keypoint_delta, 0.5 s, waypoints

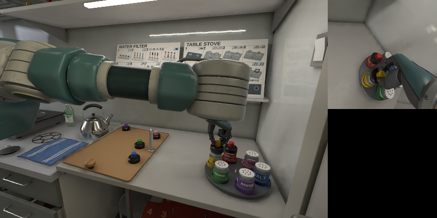R 227 313 613, 0 100 0, 99 0 12, 16, tips 15 32 124, 24 62 125, 6 63 125, -11 43 56, -22 42 51. Base. Camera 1303, 0 27 96, 100 0 0

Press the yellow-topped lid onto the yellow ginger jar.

R498506500513501502485501498t502519494i498491497m500491496r500500500l500500500
